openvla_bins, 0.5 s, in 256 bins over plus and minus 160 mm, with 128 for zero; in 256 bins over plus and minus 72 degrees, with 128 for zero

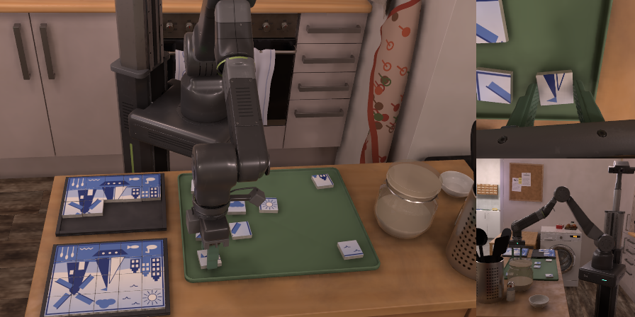R -57 190 1070, -6 80 60, 25 60 -76, 41. Base. Camera 825, 6 -80 -60

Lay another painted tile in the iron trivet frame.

85 93 137 131 97 107 86 128 128 128
